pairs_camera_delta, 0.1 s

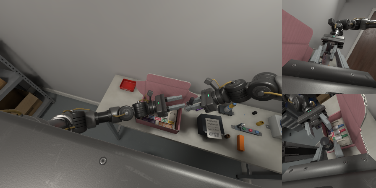R 240 59 633, -69 34 63, 33 -63 70, 29. L 194 37 613, 95 -21 -21, 0 69 -72, 44. Base. Head 15 58. Camera 795, 0 -54 -84

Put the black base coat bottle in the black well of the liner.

R: position x=+0 y=+0 z=+0 grip=-29 | L: position x=+9 y=-2 z=-2 rotation rx=-0.3 ry=+0.1 rz=+0.2 | base forward=+0 left=+0 turn_left=+0.0 | head pan=+0.1 tilt=+0.0
